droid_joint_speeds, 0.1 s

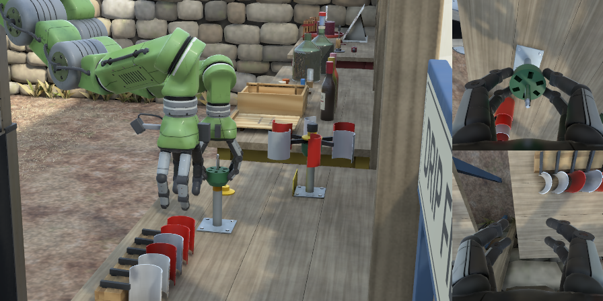R joints 33 68 -15 54 129 136 6, 596 -536 272, 0 0 -100, 0 100 0, 61, tips 18 -39 147, 18 39 147, -18 39 147, -18 -39 147. L joints -23 19 30 55 134 129 -12, 551 -5 146, 0 0 -100, 98 19 0, 47, tips 19 32 146, 18 -32 146, -18 -32 146, -18 32 146. Torso joints 824. Base. Camera 929 -1780 718, -19 94 -27, 98 20 1

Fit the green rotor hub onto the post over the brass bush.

[0.00, 0.00, 0.00, 0.00, 0.00, 0.00, 0.00, 0.51, 0.000, 0.000, 0.000, 0.000, 0.000, 0.000, 0.000, 0.000, 0.000, 0.000, 0.000, 0.000, 0.00, 0.00, 0.00, 0.00, 0.00, 0.00, 0.00, 0.57, 0.000, 0.012, 0.000, 0.000, -0.014, 0.000, 0.000, -0.010, 0.000, 0.000, 0.010, 0.000, 0.000, 0.000, 0.000, 0.00]
